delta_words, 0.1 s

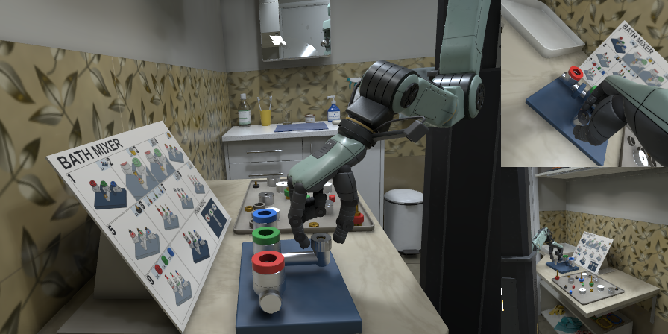R 99 251 535, 0 100 0, -99 0 -13, 23, tips 19 27 148, 20 85 150, 8 53 81, -14 50 71. Base. Camera 337, -2 23 97, 100 7 0

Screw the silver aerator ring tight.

R left 1 down 1 ccw 15 open 1t500500500i499501500m500500507r500499507 B500500500
